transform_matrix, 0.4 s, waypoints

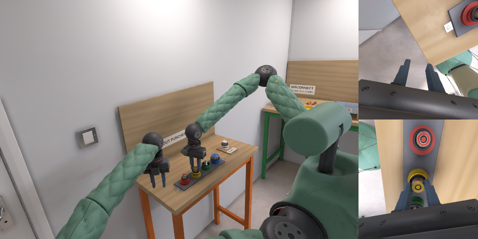R 622 11 56, 1 1 -100, 94 33 1, 27. L 598 269 107, 0 0 -100, -68 -74 0, 35. Base. Camera -59 674 673, 72 -61 -33, -67 -74 -9
right matrix: -0.330 0.944 0.007 0.622 0.944 0.330 0.007 0.011 0.004 0.009 -1.000 0.056; gripper: 0.027
left matrix: 0.736 -0.677 -0.003 0.598 -0.677 -0.736 -0.002 0.269 -0.001 0.003 -1.000 0.107; gripper: 0.035
base: 0.000 0.000 0.000

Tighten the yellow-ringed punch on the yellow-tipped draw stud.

right matrix: -0.343 0.939 -0.003 0.621 0.939 0.343 0.001 0.011 0.002 -0.002 -1.000 0.056; gripper: 0.037
left matrix: 0.728 -0.686 -0.002 0.598 -0.686 -0.728 0.000 0.268 -0.002 0.001 -1.000 0.106
